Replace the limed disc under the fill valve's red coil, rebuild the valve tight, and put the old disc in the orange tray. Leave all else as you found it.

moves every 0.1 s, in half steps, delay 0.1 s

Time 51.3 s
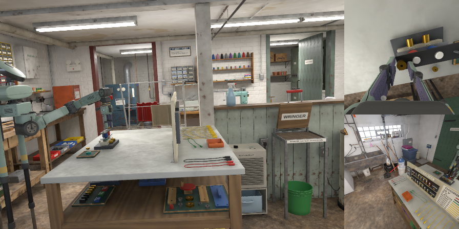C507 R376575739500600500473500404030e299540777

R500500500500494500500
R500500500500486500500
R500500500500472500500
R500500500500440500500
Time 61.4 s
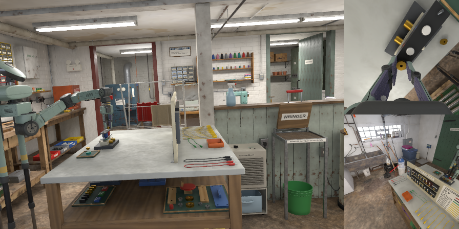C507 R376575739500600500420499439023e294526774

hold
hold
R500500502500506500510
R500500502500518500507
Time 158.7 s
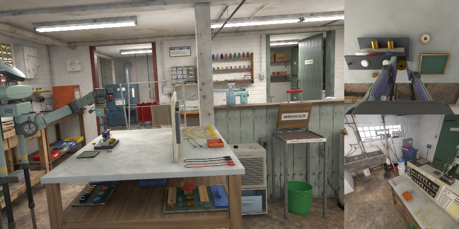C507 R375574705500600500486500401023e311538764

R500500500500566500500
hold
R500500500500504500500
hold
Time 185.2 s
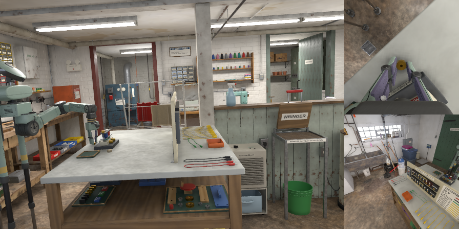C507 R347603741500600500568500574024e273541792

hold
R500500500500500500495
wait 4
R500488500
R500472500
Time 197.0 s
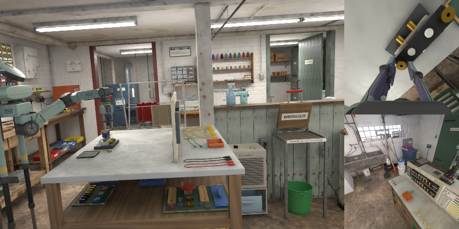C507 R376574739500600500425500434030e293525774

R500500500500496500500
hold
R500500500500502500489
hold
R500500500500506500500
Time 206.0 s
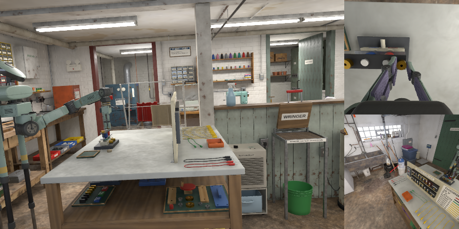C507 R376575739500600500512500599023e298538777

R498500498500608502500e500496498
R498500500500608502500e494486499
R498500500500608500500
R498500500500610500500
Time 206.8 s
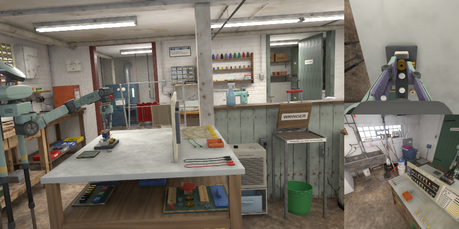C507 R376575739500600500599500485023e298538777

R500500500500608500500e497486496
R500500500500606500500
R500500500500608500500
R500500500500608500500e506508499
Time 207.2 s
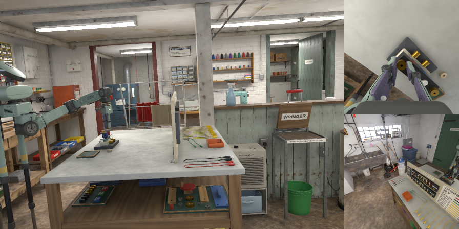C507 R376575739500600500558500418023e298538777

R500500500500608500500e498488498
R500500500500602500500
R500500500500564500500
R500500500500524500500
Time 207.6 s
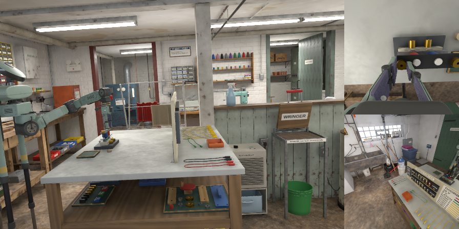C507 R376575739500600500484500401023e298538777

hold
hold
R500500500500494500510
R500500500500482500507
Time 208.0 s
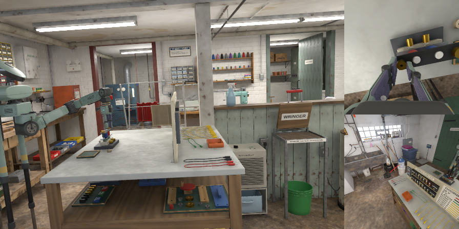C507 R376575739500600500473500404023e298539777

R500500500500444500500
R500500500500404500500
R500500500500384500500
R500500500500382500500e489472495
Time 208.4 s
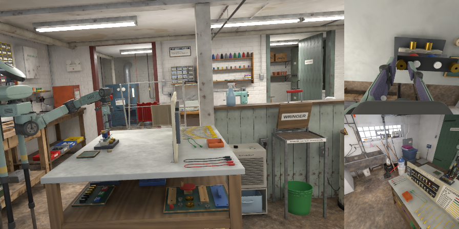C507 R376575739500600500513500401030e298537777

R500500500500380500500
R500498500500382500500
R500500500500382500500
R500500500500384500500
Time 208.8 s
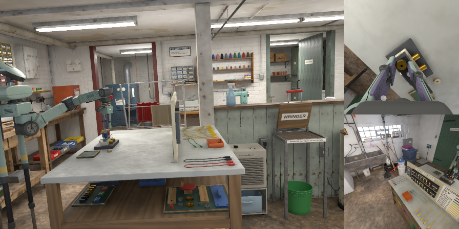C507 R376575739500600500585500447030e296531776

R500500500500382500500e496492499
R500500500500384500500
R500500500500384500500e500504502
R500498500500382500500e500504502
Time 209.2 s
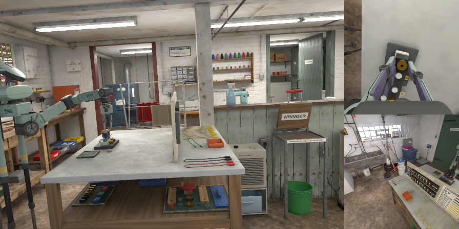C507 R376575739500600500595500531030e295528775

R500500500500382500500
R500500500502380500500e500500500
R500500500500382500500
R500502500500384500500e502506502
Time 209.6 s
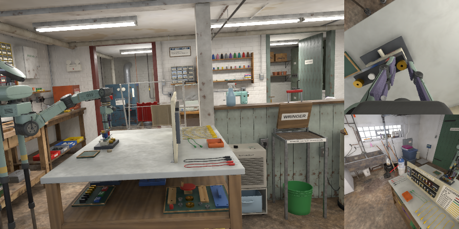C507 R376575739500600500537500593030e295528775

R500500502500382500500
R500500500500382500500e502502500
R500498500500380500500e502506502
R500500500500382500500
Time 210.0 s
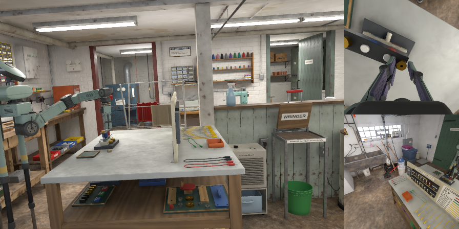C507 R376575739500600500452500588030e294528775

R500500500500380500500e500500500
R500500500500384500500
R500502500500382500500e504506501
R500500500500382500500e500504502
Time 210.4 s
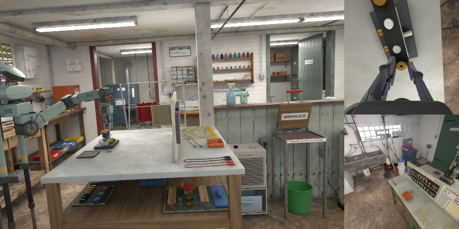C507 R376575739500600500402500520030e294528775

R500500500500380500500
R500498500500388500500
R500498500500428500500
hold
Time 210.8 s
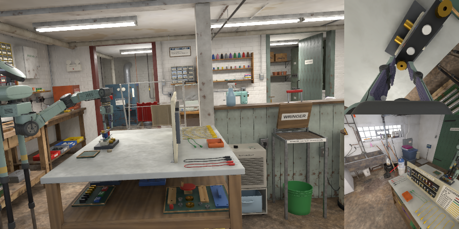C507 R376575739500600500420500439030e294526774

hold
R500500500500500500500
hold
hold
R500500500500502500489
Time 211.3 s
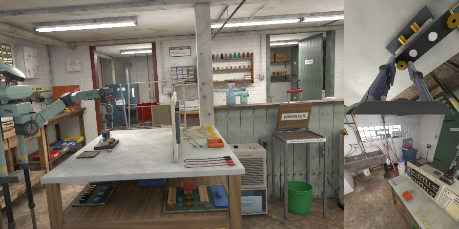C507 R376575739500600500428500430030e293525774

R500500500500506500500
R500500500500514500500
R500500500500528500500
R500500500500560500500
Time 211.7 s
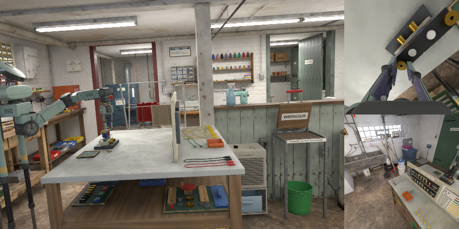C507 R376575739500600500423500436023e294525774

R500500500500590500500e509528509
R500500500500604500500
R500500500500608500500
R500500500500610500500
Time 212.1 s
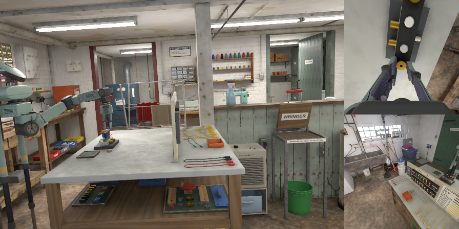C507 R376575739500600500400500497023e295530775

R502500500500608500500
R502500500500608500500
R500500500500610500500
R500500498500608500500
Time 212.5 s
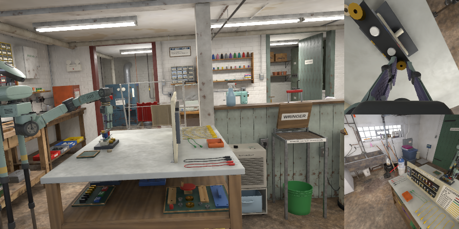C507 R376575740500600500429500570023e297534777

R500500498500608500500
R500500498500608500500
R500500498500608502500e500500500
R500502498500610502500
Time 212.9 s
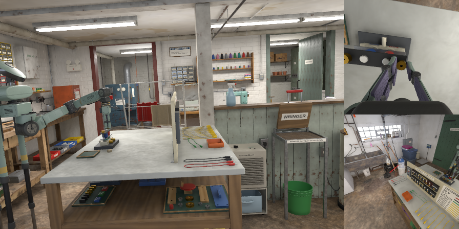C507 R376575740501600500500500600023e298538777

R500502498500610500500
R500500498498610500500e500494498
R500500498498608502500
R498500498500606500500
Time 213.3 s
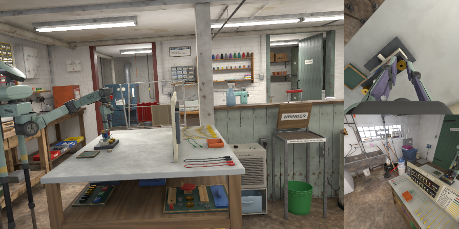C507 R376575740500600500573500569023e298538777

R498500498500610500500e502506502
R498500498500610500500e496488499
R498502498500608502500
R498500498500608502500
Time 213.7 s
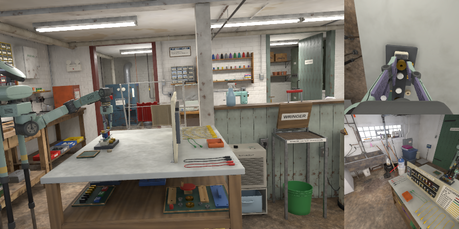C507 R376575739501600500600499496023e298538777

R498500500500610502500e500498500
R498500500500608502500e496488499
R498500500500606500500
R498500500500608502500
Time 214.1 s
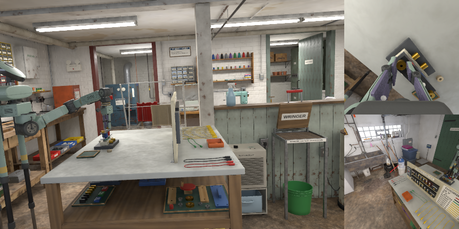C507 R376575739500600500565500424023e298538777

R498500500500608502500e500494498
R498500500500610500500
R500500500500600500500e500502500
R500500500500562500500
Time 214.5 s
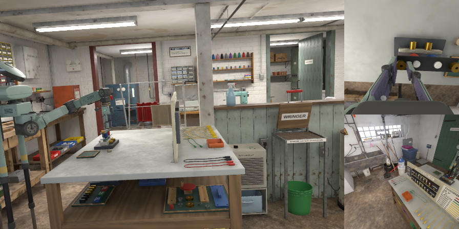C507 R376575739500600500492500400023e298538777

R500500500500524500500
hold
hold
R500500500500494500510
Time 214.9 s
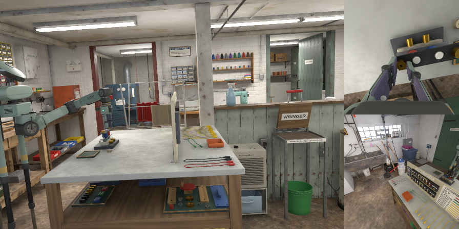C507 R376575739500600500473500404023e298539777

R500500500500482500507
R500500500500444500500
R500500500500404500500
R500500502500386500500
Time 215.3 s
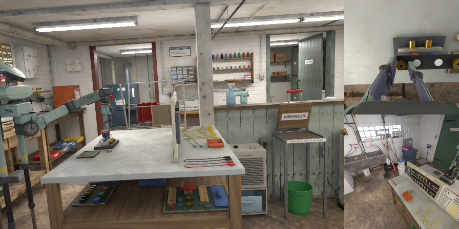C507 R376575739500600500502500400030e298538777

R500500502500382500500
R500500500500384500500
R500500500500380500500
R500500500500382500500
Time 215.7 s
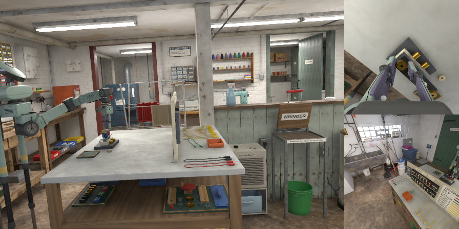C507 R376575739500600500578500437030e296533776

R500498500500382500500e487470494
R500498500500382498500e495484497
R500500500500380500500e496496501
R500502500500382500500
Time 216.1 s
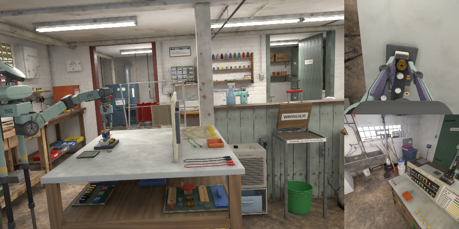C507 R376575739500600500598500520030e295529775

R500500500500382500500e500500500
R500498500500382500500
R500500500500384500500e503508504
R500500500500380500500
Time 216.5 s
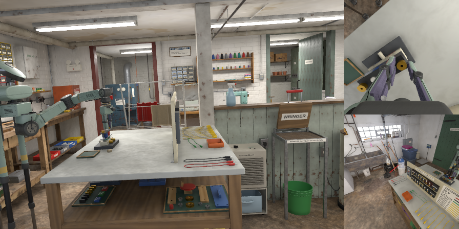C507 R376575739500600500547500588030e295528775

R500502500500382500500e500504502
R500500500502382500500e500504500
R500500500500380500500
R500500500500382500500e500500500
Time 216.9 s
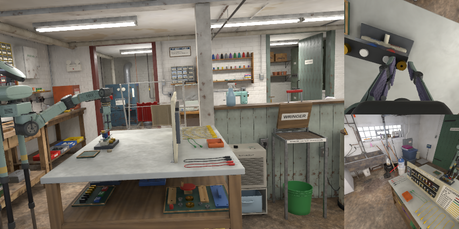C507 R376575739500600500463500593030e295529775

R498498500500380500500
R500500500500384500500e502506502
R500500500500380500500e502504502
R500502500500382500500e502506502
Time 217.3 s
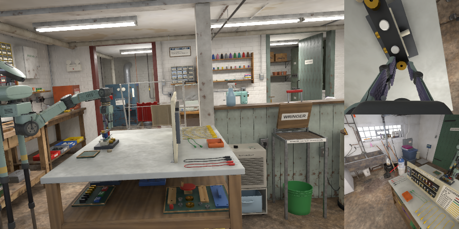C507 R376575739500600500405500530030e294528775

R500500500500384500500e502502500
R500500500500384500500
R500500500500390500500
R500498500500430500500
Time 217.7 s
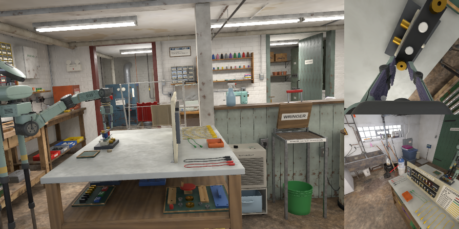C507 R376575739500600500415500447030e294528775

hold
R500500500500496500500
hold
hold
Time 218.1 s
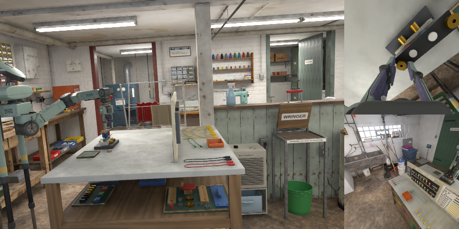C507 R376575739500600500428500430030e294525774

R500500500500502500484
R500500500500506500500
R500500500500516500500
R500500500500528500500
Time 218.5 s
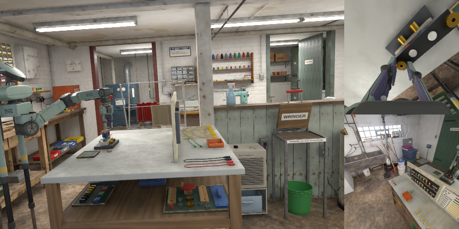C507 R376575739500600500426500433024e294525774

R500500500500560500500
R500500500500594500500e508530511
R500500500500608500500
R500500500500610500500
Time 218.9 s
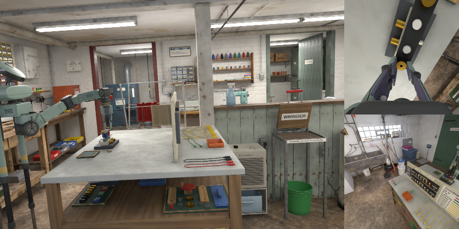C507 R376575739500600500402500478023e295529775

R500500500500612500500
R502500500500610500500
R502500500500612500500
R502500500500612500500
